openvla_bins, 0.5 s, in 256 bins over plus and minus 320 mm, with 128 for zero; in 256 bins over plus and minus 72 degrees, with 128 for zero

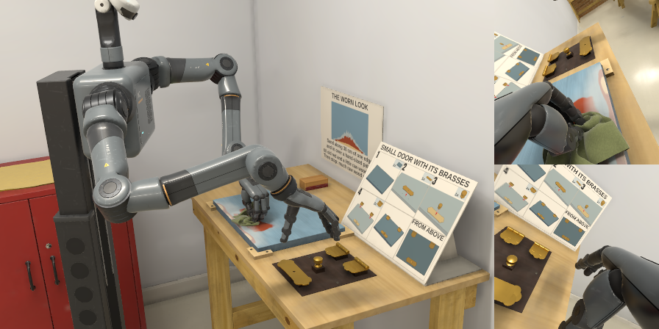R 147 169 1341, 6 94 33, 98 -12 18, 96, tips 17 -13 122, 29 106 123, 6 107 125, -18 107 121. L 19 172 1811, 1 96 27, -67 -20 72, 0, tips 16 -44 120, 25 -58 125, 6 -57 124, -13 -50 121. Camera 803, -5 -94 -33

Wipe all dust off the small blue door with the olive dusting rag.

127 128 127 128 128 128 255 128 128 128 128 128 128 128 128 128 128 128 128 104 110 183 128 128 128 0 128 128 128 128 128 128 128 128 128 128 128 128
